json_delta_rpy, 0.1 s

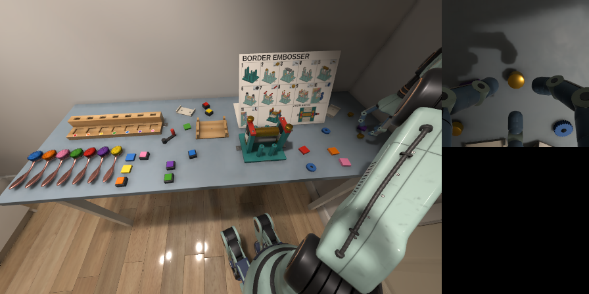R 274 -553 64, 0 0 -100, 26 97 0, 42, tips 0 -29 147, 25 14 147, -25 15 147. Base. Camera 77 185 507, 57 -20 -80, -34 -94 0

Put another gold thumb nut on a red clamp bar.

{"arm": {"position": {"x": 0.0, "y": 0.0, "z": -8.9}}}
